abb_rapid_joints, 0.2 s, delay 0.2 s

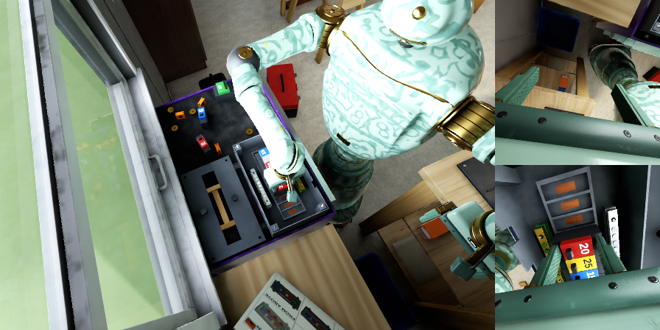R joints 105 11 -100 90 -111 98 -25, 453 2 86, 1 0 -100, 96 -29 0, 54. L joints 148 70 -109 110 -123 150 -32, 348 368 303, -2 0 -100, -23 -97 0, 110. Torso joints 368. Base. Camera 676 194 907, -20 -35 -91, -77 63 -8
T_ROB_R: MoveAbsJ [104.8,10.7,-100.3,90.2,-110.9,97.5,-24.7], vmax, fine, tool0;
T_ROB_R: g_MoveTo 53.5;
T_ROB_L: MoveAbsJ [148.4,70.1,-108.9,110.3,-123.2,150.0,-32.2], vmax, fine, tool0;
T_ROB_L: g_MoveTo 110.0;
Set_torso [367.8];
Set_base [0.0,0.0,0.0];

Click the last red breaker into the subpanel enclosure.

T_ROB_R: MoveAbsJ [106.2,10.8,-99.8,90.0,-109.9,98.8,-25.7], vmax, fine, tool0;
T_ROB_R: g_MoveTo 58.3;
T_ROB_L: MoveAbsJ [148.4,70.2,-108.9,110.4,-123.2,150.0,-32.1], vmax, fine, tool0;
Set_base [-0.1,-0.1,0.0];
